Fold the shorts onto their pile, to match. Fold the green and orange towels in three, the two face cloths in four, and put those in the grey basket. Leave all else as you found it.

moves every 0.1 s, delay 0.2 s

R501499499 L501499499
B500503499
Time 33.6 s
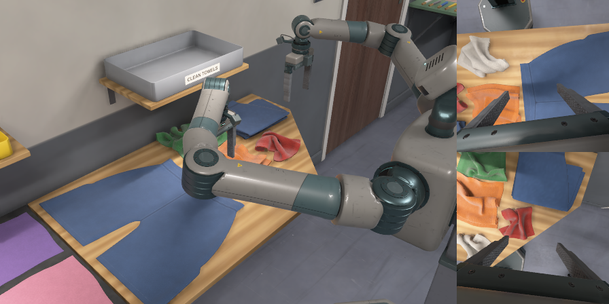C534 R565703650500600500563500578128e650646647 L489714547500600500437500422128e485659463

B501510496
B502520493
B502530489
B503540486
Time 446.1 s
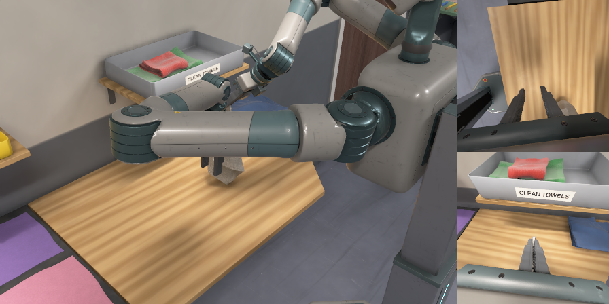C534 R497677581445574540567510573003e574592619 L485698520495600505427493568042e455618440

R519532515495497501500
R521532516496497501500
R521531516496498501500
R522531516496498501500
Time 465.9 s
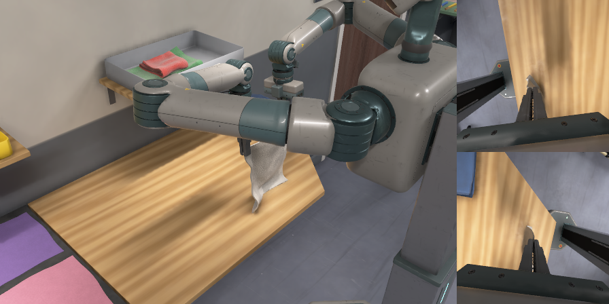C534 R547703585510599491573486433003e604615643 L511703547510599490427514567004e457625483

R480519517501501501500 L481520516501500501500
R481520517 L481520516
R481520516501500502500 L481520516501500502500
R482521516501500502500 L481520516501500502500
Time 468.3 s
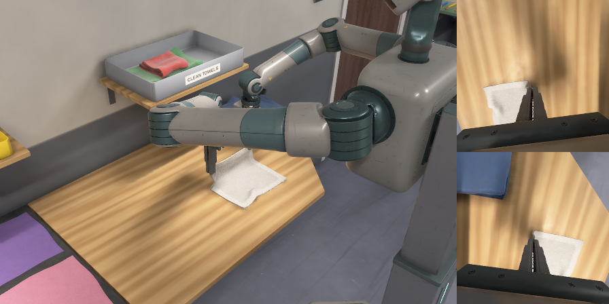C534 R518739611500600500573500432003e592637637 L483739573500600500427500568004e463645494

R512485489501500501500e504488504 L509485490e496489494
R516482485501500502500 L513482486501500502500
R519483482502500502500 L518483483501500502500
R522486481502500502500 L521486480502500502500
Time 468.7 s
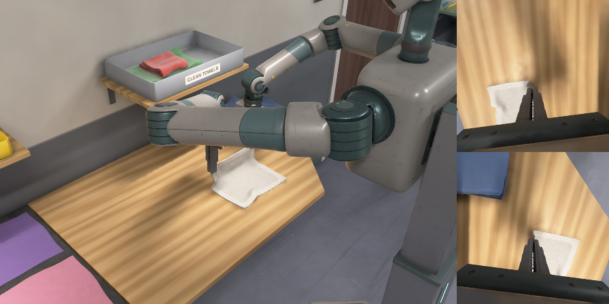C534 R520736609499600501573501432003e593636638 L485736571499600501427499568004e462643492

R523490480502500502500 L523490479502500502500
R524494479502500502500 L524494479502500502500
R525500479502500502500 L524499479502500502500
R525504479502500502500 L525504479502500502500
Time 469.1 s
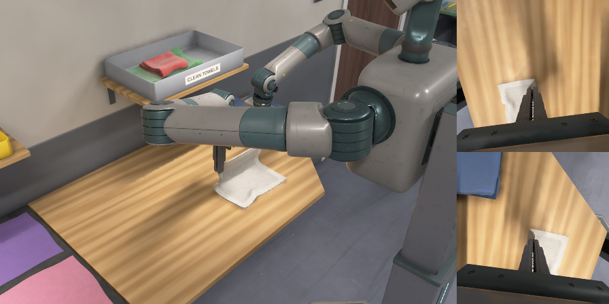C534 R527732602496600503573505432003e597631640 L491732564496600503427495568004e460640488

R524508479502500502500 L524508479
R523511479e501508500 L523511480501500502500
R522515481501500501500 L521515481
R520518483501500501500 L520518482501500501500
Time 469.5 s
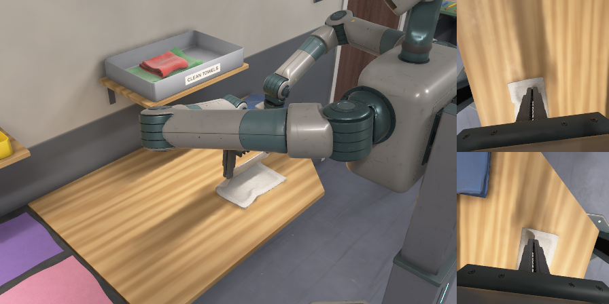C534 R535734595494600506573508432003e599632641 L499733557494600506427492568004e459642485

R519521484501500502500 L519521484501500501500
R517523485 L518522485501500501500
R516524486501500501500 L516524487501500502500e504518501
R514525488501500501500 L514525488e504518500
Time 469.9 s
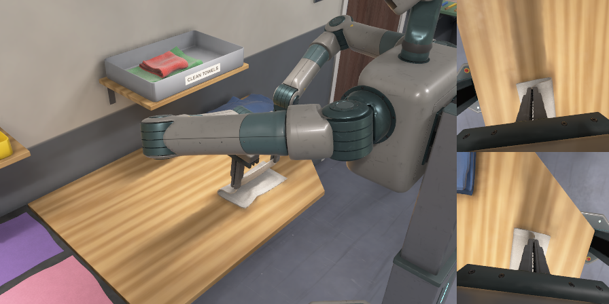C534 R541740589492599507573510432003e599637641 L505740551493600507427490568004e460646483

R511523490 L511523491501500501500e504516500
R508519493501500501500 L508519493
R505514496 L505514495
R503510498 L503510497
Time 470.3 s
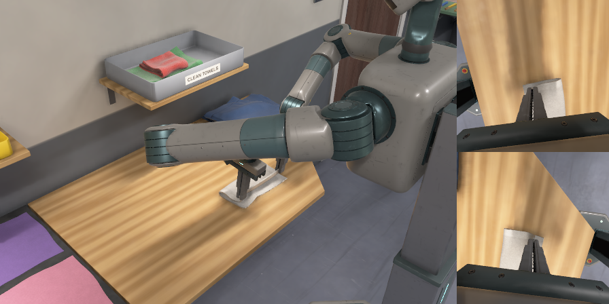C534 R546748585491599508573512432003e600644640 L509748547491599508427488568004e461653483

hold
hold
hold
hold
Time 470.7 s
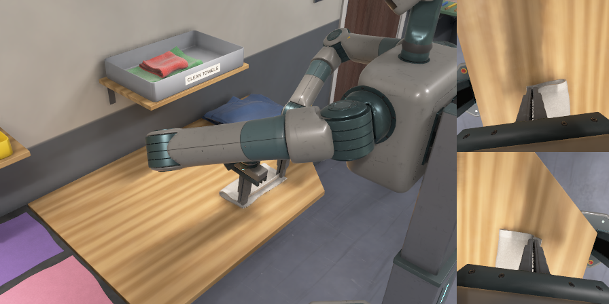C534 R546752584491599508573512432003e599648639 L510752546491599508427488568004e462656483

R503500498500500500511 L502500498500500501510
R504500496500500500521 L504500497500500501520
R506500495 L506501495
R506500494500500500506 L507500495500500500506
R506500495 L506500494
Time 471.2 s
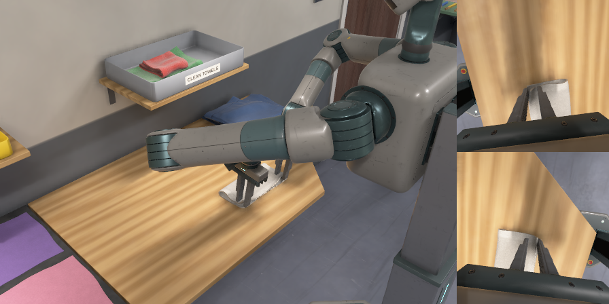C534 R547752584491599508573512432024e600648639 L511752546491599508427488568024e462656483

R507499494 L506499494
R509498493e499498500 L508498492500500499500
R511496491499500499504 L511496491499500498504
R513494489498500498500 L513495489
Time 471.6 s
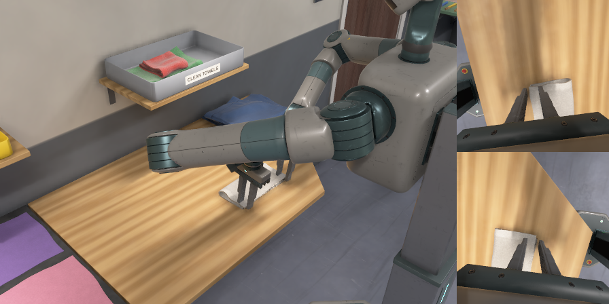C534 R549752582491599508573512432030e600649639 L513752544491599508427488568030e462657482

R513492488498500498500 L514492488498500498500
R513487489498500498500 L513487489498500498500
R511484491498500498500 L511483491498500498500
R507486494 L507486494
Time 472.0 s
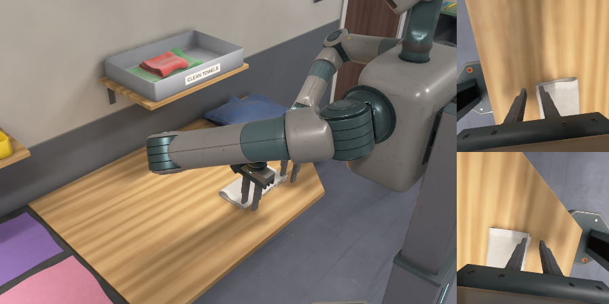C534 R553750578493600506573510432034e600648639 L517750540493600507427490568034e462657482

L504492497499500499503
hold
hold
hold
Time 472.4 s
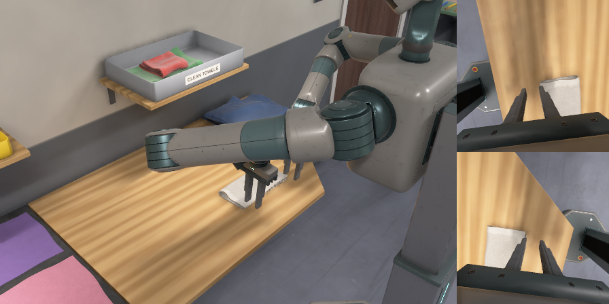C534 R555747577494600505573507432034e600646639 L519746538494600505427493568037e461655481

hold
hold
R500496501500496500503 L500497500
R500493502500492500504 L499495499
R499488505500487500500 L498491499
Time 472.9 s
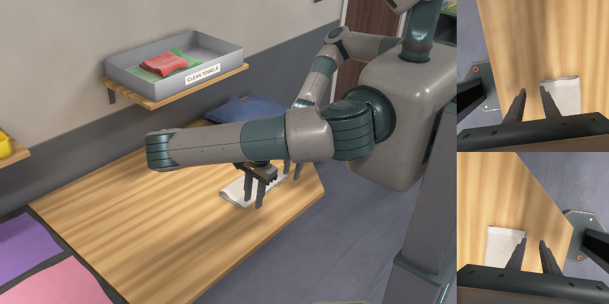C534 R555747577494600505573507432037e600646639 L519746539495600505427493568037e461655482

R499485506500483500500 L496488498500500500503
R499484508501480500500 L494485497
R498484509501479500503e502475505 L491484495499500499500
R498485510500479500500e503475504 L489483494
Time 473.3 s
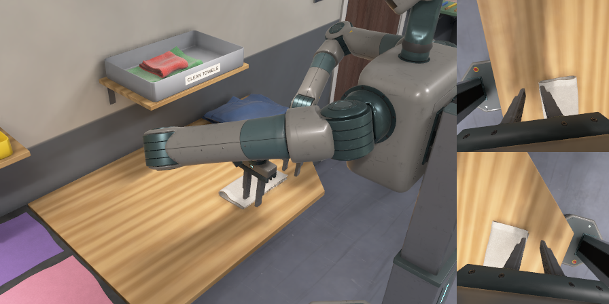C534 R554743578494600504583507444038e601642640 L517744538495600505427493568040e461653481

R498486511500479500500e504475504 L488483494
R498488512500479500500 L487482493
R499490512500479500500 L486482492500500500503
R498492512500479500500 L486482492
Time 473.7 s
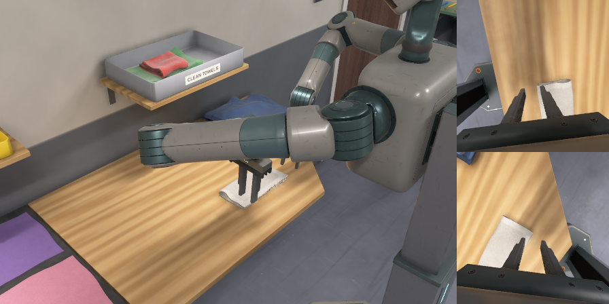C534 R554738582493600502594508467041e602634642 L513738537496600504427494568040e459649477

R498493511500479500503 L486483492499500499500e495482486
R498495511501479500500 L486484492
R498495510501479500500 L485485491
R499496510501479500500 L484485490
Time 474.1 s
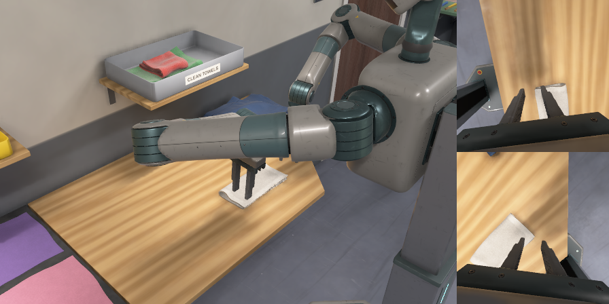C534 R553736586492600500599508491044e604628643 L508732534496600504427495568043e457643472

R499497510500479500500 L483485488499500499500
R499497511500479500500e508494503 L481484487
R498497511500479500500e510499504 L480484486499500499500
R499497512500479500500 L478484485
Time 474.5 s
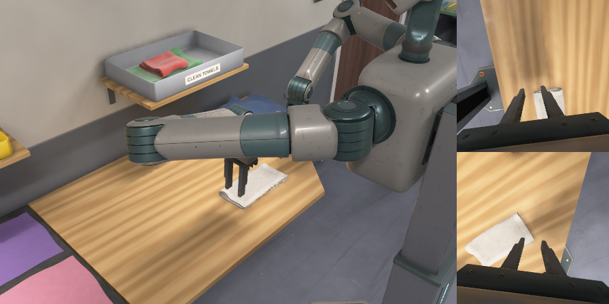C534 R552735590492600499598508516044e606624644 L503727531497600503427496568043e455638466

R499497512500479500500 L477483485499500499500
R499497513501479500500 L476483483
R498497513501479500500 L474482483
R498497514501480500500 L473482482499500500500
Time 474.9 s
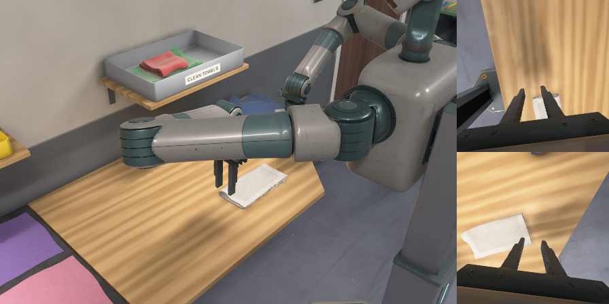C534 R552734594493600497591508540044e609623645 L495722527499600502427498568043e454633456

R499498514500480500500e509501503 L473482482499500499500
R500499512500482500500e511507504 L477484484
R500499510500485500500e509510503 L481487486
R500500507500490500500e506508502 L487490490499500500500
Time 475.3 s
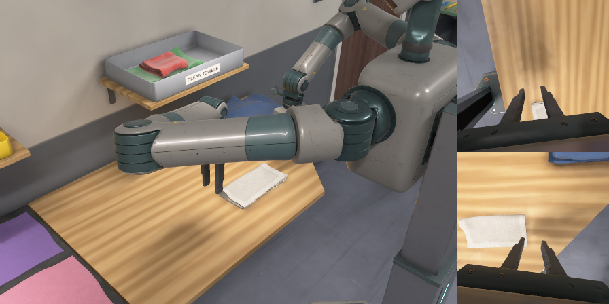C534 R551733599494600496579507561044e611620646 L485716521500600501427499568043e454629445

R500499505500493500500 L490492493
hold
hold
hold
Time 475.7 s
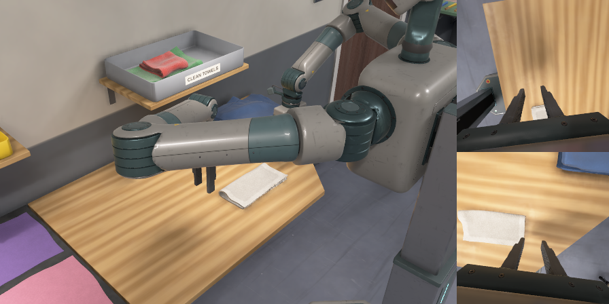C534 R551733601495600495571507570044e614623647 L480713518500600500427500568043e455627439

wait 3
L502499500
hold
hold
R497503497500499500500
R493508493
R488515488
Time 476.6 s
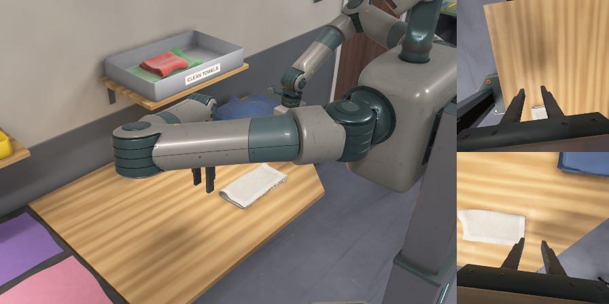C534 R551733601495600495571507570044e614623647 L480713518500600500427500568043e455626439

R484520484500499500500
R482523482500498500500
R482525482
R486529485501498501500
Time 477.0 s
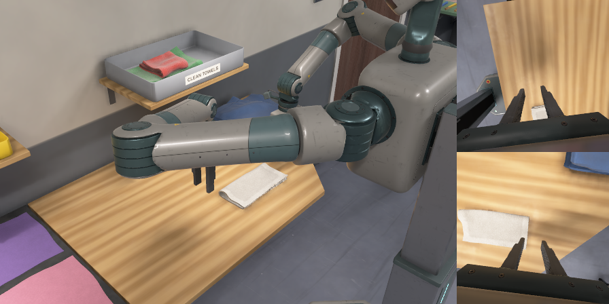C534 R547737598495600495570507571044e609626645 L480713518500600500427500568043e455626439

R490531488e478523488
R495529492
R498523495
R499517497
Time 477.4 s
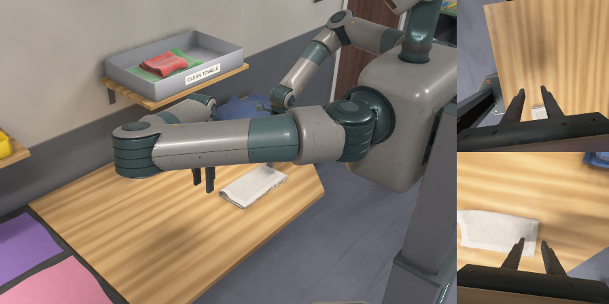C534 R541747593495600495568507573044e600634641 L480713518500600500427500568043e455626439

R501512499
hold
R501503500
R501501500
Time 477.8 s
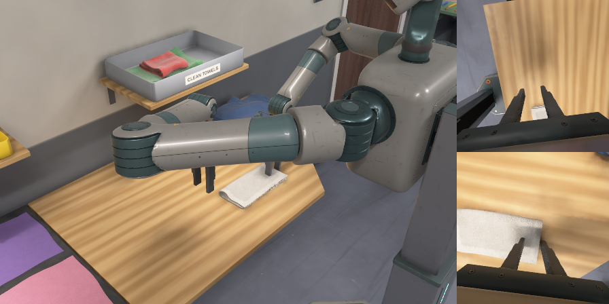C534 R540754592495600495568507573044e598639640 L480713518500600500427500568043e455626439

hold
hold
R500501499500500500497
R499501498
R499501497500500499497
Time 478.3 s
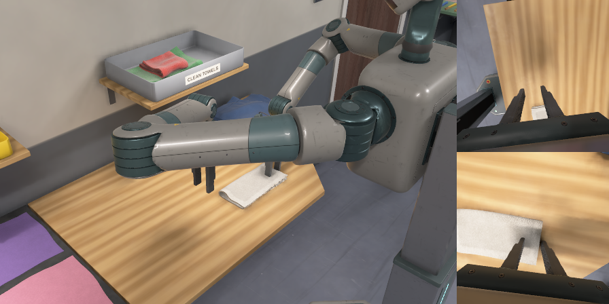C534 R540755592494600495568507573044e598639640 L480713518500600500427500568043e455626439

R498501496
R498501496500500500497
R498501495
R498501496500500500497
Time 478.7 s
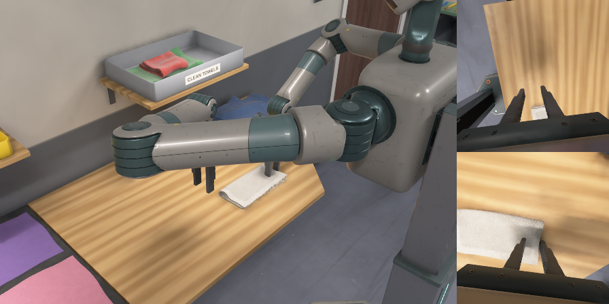C534 R539755591495600495568507573035e597639639 L480713518500600500427500568043e455626439

R498501495
R498501496500500500497
R498501496
R499501497500500500497
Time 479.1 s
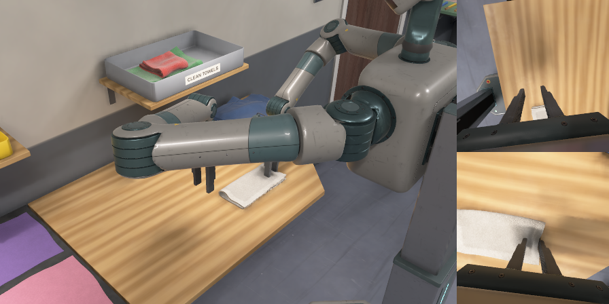C534 R538755590495600495568507573029e596640639 L480713518500600500427500568043e455626439

hold
R501501499500500500497
hold
R502502500500500500497
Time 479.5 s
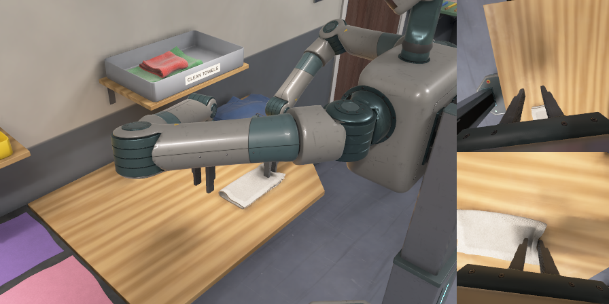C534 R537755589495600495568508573024e595640638 L480713518500600500427500568043e455626439

hold
R502502500500500499497
hold
R502501501501500499497
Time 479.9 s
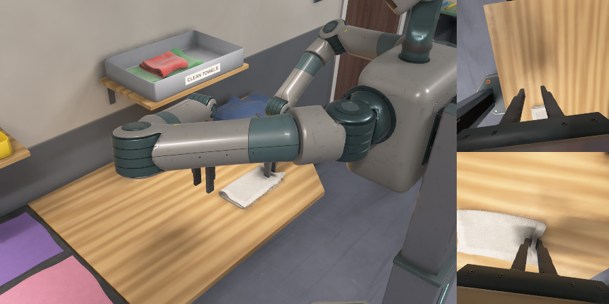C534 R537755589494600495568508573019e595640638 L480713518500600500427500568043e455626439

hold
R502502501501500500497
hold
R502502501500500500497
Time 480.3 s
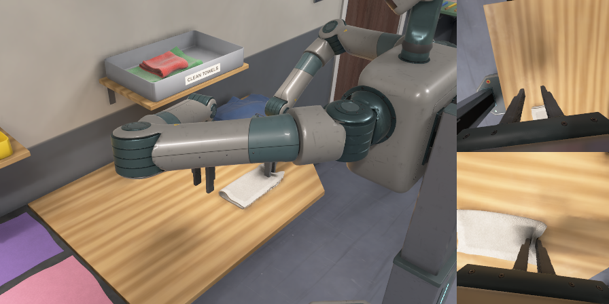C534 R537755589495600495568507573014e594640638 L480713518500600500427500568043e455626439

hold
R503502501500500500497
hold
hold
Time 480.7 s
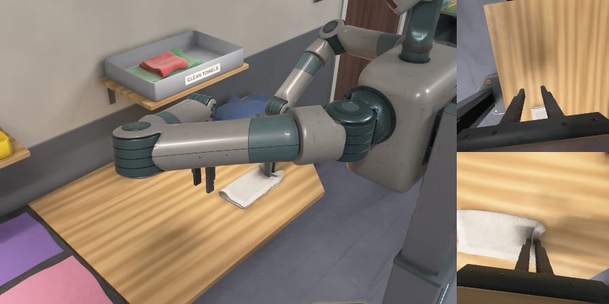C534 R537755589494600495568508573011e595640638 L480713518500600500427500568043e455626439

R503502501501500499497
hold
R502502501
hold
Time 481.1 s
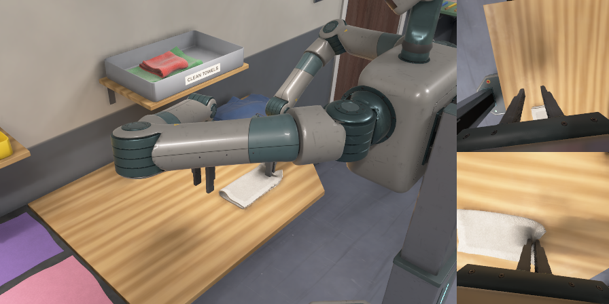C534 R537755589494600495568508573008e595640638 L480713518500600500427500568043e455626439

R502499501 L500498498
R502493500501500499500 L497496493
R500485498503500497500 L493493486
R497476495504500496500 L488491478
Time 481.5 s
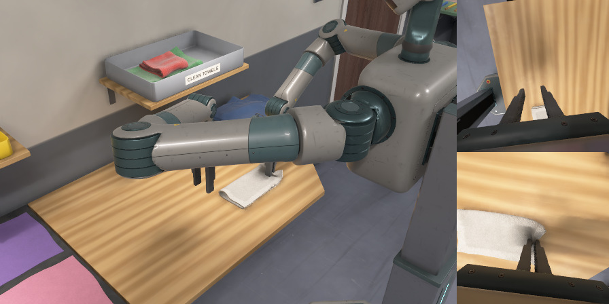C534 R537754589495600495568507573008e594640638 L480713517500600500427500568043e455626439

R494470491505500496500e486487494 L484489472e508493469
R492469488506500496497e475478487 L482490470e508494467
R491472486505500495500e471478483 L482490470e510494467
R488474486505500495500e467476479 L482490470
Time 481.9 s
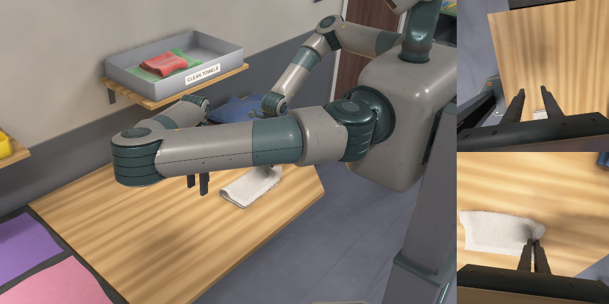C534 R536747587499600499568501573006e591635637 L475710510500600500427500568043e457625430

R487478485505500495500 L482491469
R487481484505500496500 L483492469
R488485485504500497507 L485493472
R490489487503500497500 L488494476
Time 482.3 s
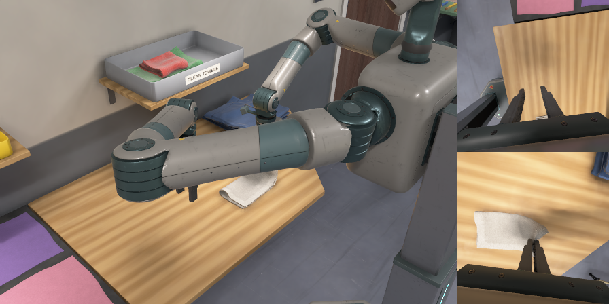C534 R531739582505600505568493573005e581628631 L468707500500600500427500568043e460623418

R494493491502500498500 L492495484
L497497492
R500498499
L501499500
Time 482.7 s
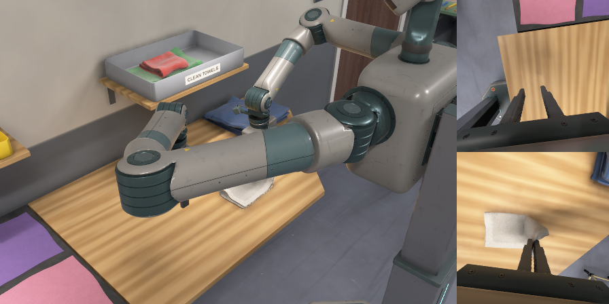C534 R527735578508599509567488573006e574626626 L463706493500600500427500568043e464624409

hold
hold
hold
hold
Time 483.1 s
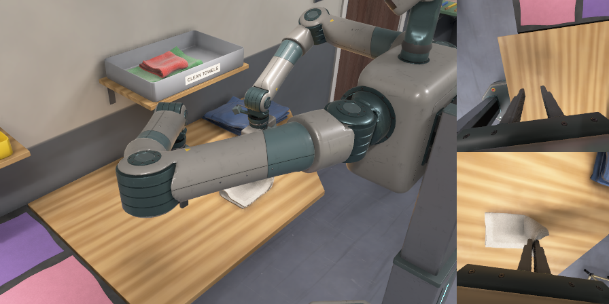C534 R527735578508599509568488573006e573625625 L463706493500600500427500568043e464624408

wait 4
R502500501
hold
hold
R498497497501500500500
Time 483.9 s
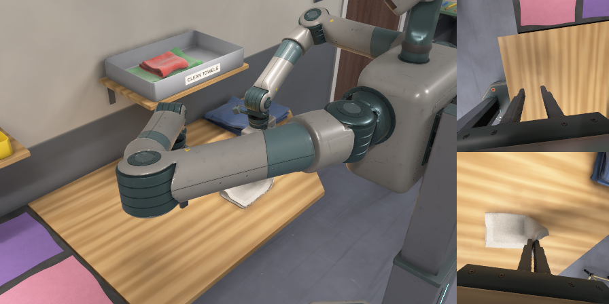C534 R527735578508599509568488573006e573625625 L463706492500600500427500568043e464624408

R494495492502500499500
R488493485503500498500
R484494480504500496500
R482496477505500496500
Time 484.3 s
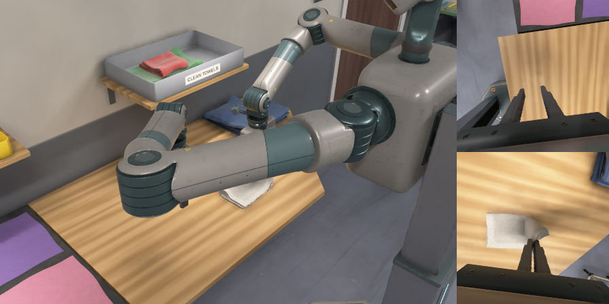C534 R526734577509599510567487573006e572625624 L463706493500600500427500568043e464624408

R481499476506500496500
R481502477506500496500
R482505477505500496500
R482509478505500496500
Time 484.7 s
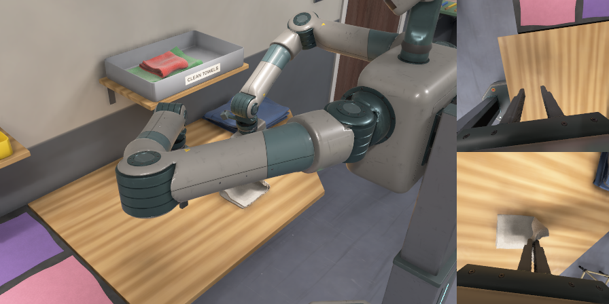C534 R519733570514598515567479572006e563626615 L463706492500600500427500568043e464624408

R483512479505500496500
R484517481505500496500
R486520483506500496500
R489523486506500496500e484529463
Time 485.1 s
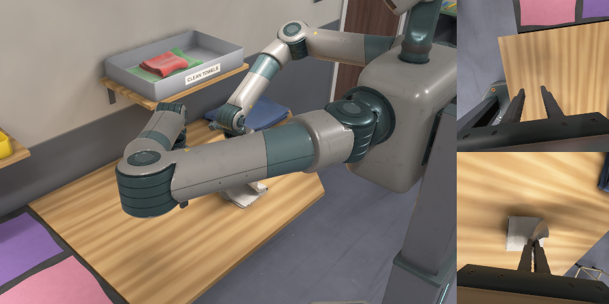C534 R512737562520596521565472570006e553630602 L463706492500600500427500568043e464624409

R492525489506499496500e489536467
R495523493505500497500e494536475
R498520496504500498500e497532481
R499514498503500498500e500525487
